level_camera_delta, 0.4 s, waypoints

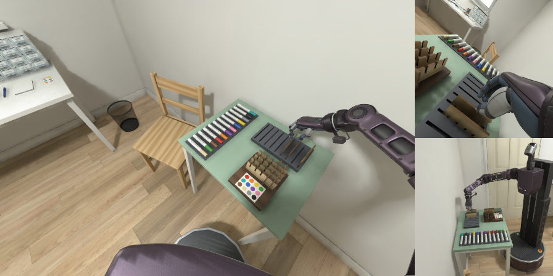R 350 467 369, -9 100 2, -69 -8 72, 11, tips 12 27 104, 20 51 105, 5 52 105, -9 33 55, -18 32 50. Base. Camera 569, 0 79 61, 100 0 0

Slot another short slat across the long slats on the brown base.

R506512506502502499499t500500500i500500500m500500500r500500500l501500499 B500500501
